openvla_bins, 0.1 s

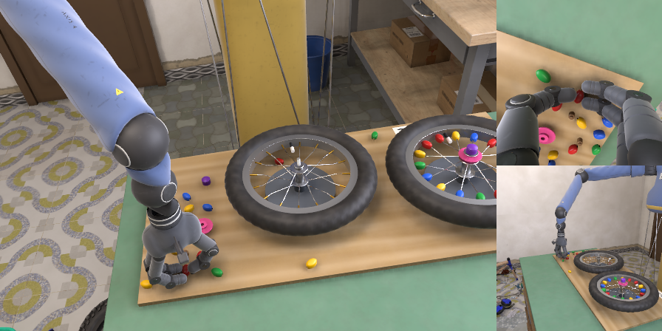R -129 226 921, 12 73 67, -93 33 -20, 8, tips 0 -16 159, 15 13 161, -15 15 160. Camera 789, -11 -73 -67

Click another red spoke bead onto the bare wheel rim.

128 128 128 128 128 128 8 128 124 128 128 126 128 128 131 127
